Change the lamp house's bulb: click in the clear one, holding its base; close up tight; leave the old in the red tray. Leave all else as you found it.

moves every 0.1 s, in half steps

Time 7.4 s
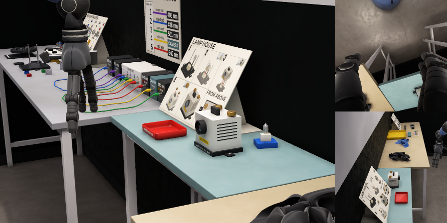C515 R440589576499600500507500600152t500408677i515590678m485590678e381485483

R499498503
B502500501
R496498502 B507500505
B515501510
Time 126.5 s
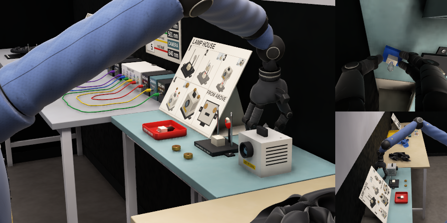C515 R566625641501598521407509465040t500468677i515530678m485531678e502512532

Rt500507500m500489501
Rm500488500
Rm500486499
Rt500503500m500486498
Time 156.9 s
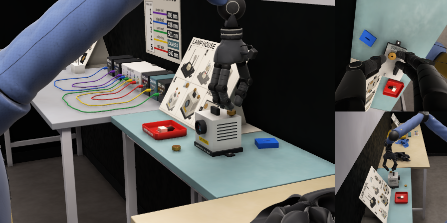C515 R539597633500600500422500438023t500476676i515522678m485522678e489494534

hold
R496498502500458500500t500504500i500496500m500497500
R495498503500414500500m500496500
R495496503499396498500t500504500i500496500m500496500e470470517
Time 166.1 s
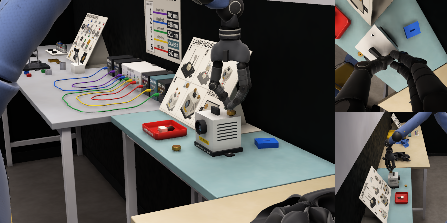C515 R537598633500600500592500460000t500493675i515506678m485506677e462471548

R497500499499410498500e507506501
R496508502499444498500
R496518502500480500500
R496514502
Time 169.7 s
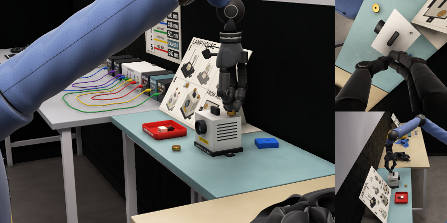C515 R538600632500600500562500579000t500496674i515504676m485505676e499506530

R495508504502590499500e504508500
R497508504500596500500e515524499
R498508505500594500500e520530499
R498508505500564500500e515524499
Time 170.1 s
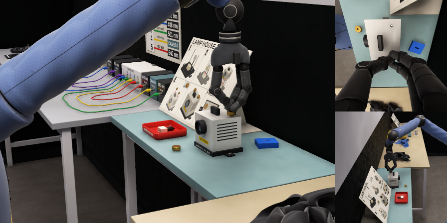C515 R537600632500600500597500523000t500496674i515504676m485505676e500508530

R499508503502526499500e510514497
hold
hold
R499496503e495494504
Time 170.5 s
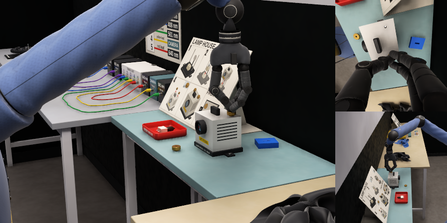C515 R537600632500600500599500512000t500496674i515504677m485505676e500509530

R499486503500494500500e487480506
R496484502499462498500t500512493i500490495m500490495e485476505
R495488498499426498500t500512494m500491496e486478503
R496496497499408498500m500490496e486480503
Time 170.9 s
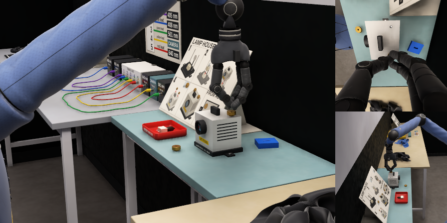C515 R538598633500600500595500531000t500496674i515504677m485505677e497503530

R499498498500402500500t500513493i500489495
R500496500498400501500t500512494i500490496m500491496
R500498500498400501500t500511495i500491496e483478511
R498498501500400500500t500510495m500492496
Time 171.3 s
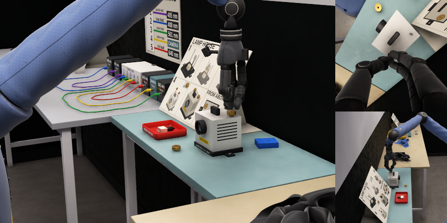C515 R538598632499600500542500591000t500496675i515504677m485505677e493498531

R498496501499400498500t500505498i500496498m500496498e479474508
R500498500499400498500t500500499i500499500m500500499
R501496502500398500500t500497501i500502501m500502501e476474514
R501498502500398500500t500498500i500501500
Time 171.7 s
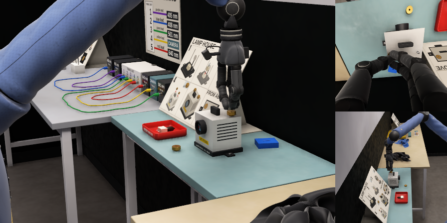C515 R538598632500600500469500595000t500494675i515505678m485506677e488492533

R499496503499396498500
R497498504499396498500e472472520
R499498503500394500500
R499496503500394500500m500499499
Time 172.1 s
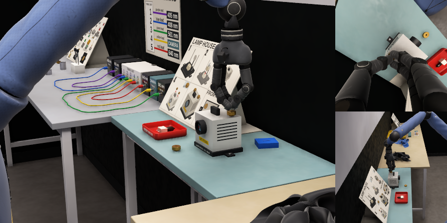C515 R539598632500600500416500554000t500493675i515506677m485507678e482486537

R497496504499392498500e468472525
R497498504499390498500
R497496504500390500500m500499500e464472527
R497498504500390500500
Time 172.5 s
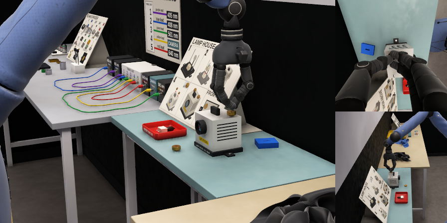C515 R539598633500600500406499466000t500493675i515506677m485507677e473479542

R495496504500390500500
R495496503500388500500
R495498503500394500500e463478529
R496498502501402497500
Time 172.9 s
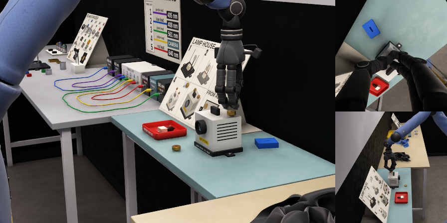C515 R538598633499600499459499409000t500493675i515506677m485506677e465473548

R496496502501402497500e486492512
R496496500500402500500e502502499
R496500500500404500500e508506498
R496500500500404500500e506504499
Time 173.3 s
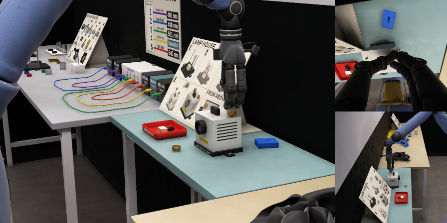C515 R538598633500600500529500404000t500493675i515506677m485506677e462472549

R494496501500404500500t500501500e504504500
R494496501500404500500e505504502
R496498500499404498500e505504502
R497498499499404498500e507504501
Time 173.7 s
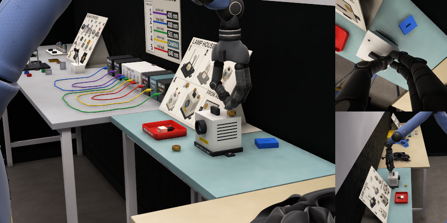C515 R537598633500600500585500447000t500494675i515506677m485506678e462471549

R497498499498404501500i500499500e507506501
R497498499498406501500e507506501
R498506501500432500500
R498516501500470500500e514510502
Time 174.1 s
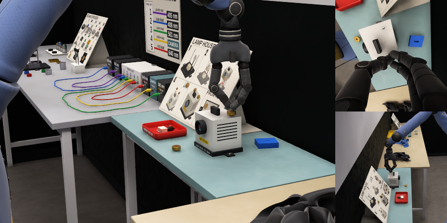C515 R537599633500600500600500508000t500494675i515506678m485507678e462471548

R496516502e515512504
R496510502500502500500t500501500m500499500e513510503
R496510502500534500500t500508496i500494497m500493497e522516494
R497510504500580500500t500515493i500488495m500488495e539526481
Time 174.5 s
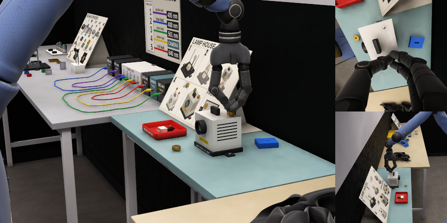C515 R537599633500600500600500502000t500494675i515505677m485506677e464472548

R497510504500608500500t500517492i500487494m500487494
R497508504501614502500
R497508504501614502500
R497508504500610500500t500514493
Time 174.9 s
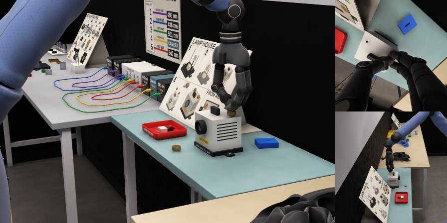C515 R538600633500600500571500430000t500496674i515504677m485505677e473478542

R498508505500612500500t500513493m500489495
R498508505500612500500i500489495
R499508503500612500500
R499508503500610500500i500488495e539540485
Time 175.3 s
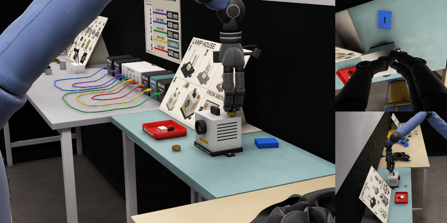C515 R538600633500600500498500400000t500496674i515504677m485505677e481485538

R499508503502608499500e538538486
R499508503502606499500m500488495e538540486
R498508501501606502500e539542488
R498508501501606502500m500489495e536540491
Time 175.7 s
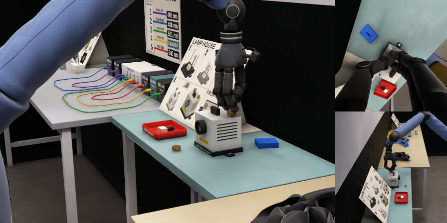C515 R539600633500600500435500424000t500496674i515504677m485505676e488492534

R498508501500604500500i500489495e534538492
R498508501500604500500t500514493m500488495e531538491
R498508501500604500500t500510495i500491496m500491496e530538492
R498508501501602502500t500506497i500495498m500494498e530538492
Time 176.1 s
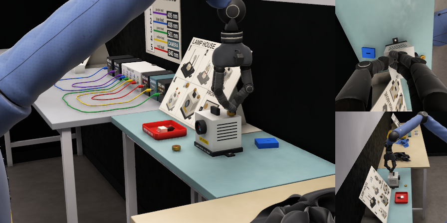C515 R539600632500600500400500500000t500496674i515504677m485505677e493498532

R496508500501602502500t500507497i500494498e528538493
R496508500500602500500t500508496i500493497m500493497e525536492
R496508500500602500500t500509496i500492497m500492497e524534495
R496508500500596500500t500510496e522532496
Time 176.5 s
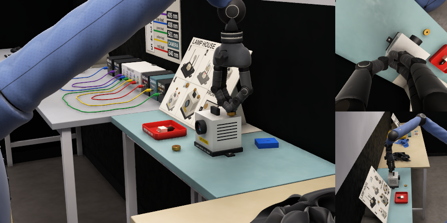C515 R539600632500600500426500567000t500496675i515504677m485505677e497504530

R496508500500590500500t500511495i500491496m500491496e518530496
R494508501500588500500t500510496i500492497m500492497e504506498
R495508503501588502500e502502499
R495508503501588502500t500510495e510514497
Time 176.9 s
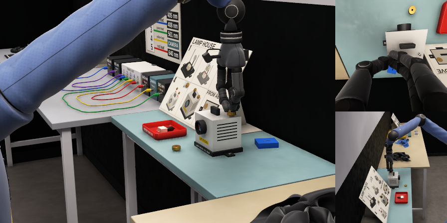C515 R538600632500600500481500598000t500496675i515504677m485505677e498505530

R495510503502588499500t500508496i500494497m500494497e504508498
R495510503502588499500e500500500
R495508503500588500500t500511495i500492496m500491496e509512500
R495508504500590500500t500514493i500489495m500489495e513520500
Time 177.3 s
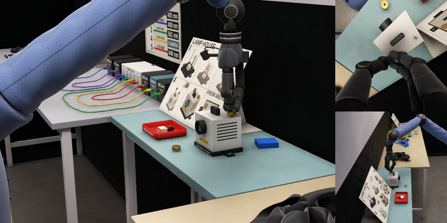C515 R538600632500600500536500593000t500496675i515504677m485505677e498505530

R495508504502588499500e503504501
R495508504502588499500e502504499
R495508504502594499500e513520498
R498508505501600502500t500513494e520530499
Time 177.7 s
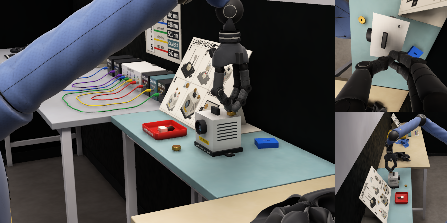C515 R537600632500600500589500545000t500496674i515504677m485505677e499506530

R498508505501578502500e516526501
R497508504500536500500i500490496m500490496
hold
Rt500511494i500491496m500491496
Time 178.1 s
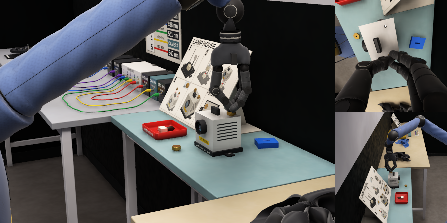C515 R537600632500600500599500512000t500496675i515504677m485505677e500509530

Rt500510495i500492496m500492496
R497502504
R497490504t500512494i500490496m500490496e493488504
R496484502499478498500e484476503
R496486500499438498500m500491496e483474502
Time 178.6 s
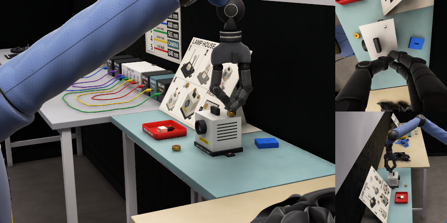C515 R538599633500600500598500518000t500496674i515504677m485505677e498506530

R497492499500412500500t500509496i500492497m500493497e486480503
R499496498500402500500t500508496i500493497e487480502
R499498498500400500500t500508497m500494497
R500498500500400500500t500507497i500494497m500495498e483478506
